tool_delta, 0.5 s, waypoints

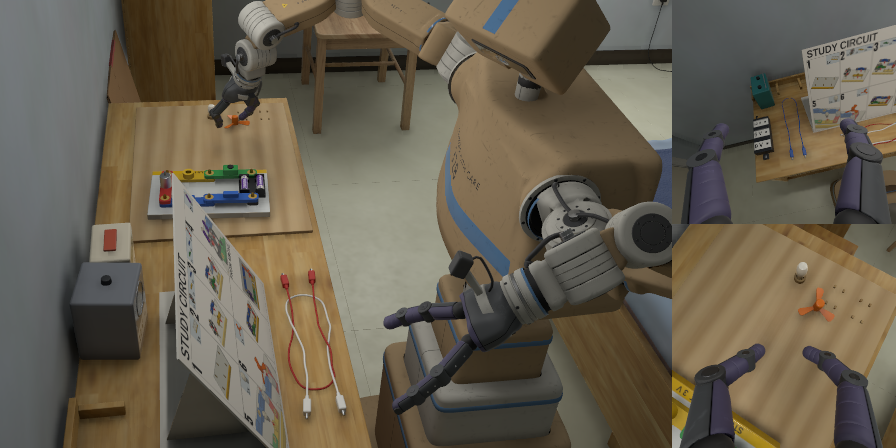R -190 936 1614, -27 89 37, 80 0 60, 44, tips 0 -30 146, 0 30 146. L 111 689 651, -81 58 -8, -1 12 99, 126, tips 0 75 146, 0 -74 147. Base. Camera 1016, 3 60 80, 100 -5 0

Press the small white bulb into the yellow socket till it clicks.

R601534571516505470499t500500500i500500500 L500501500500500500500 B500500500
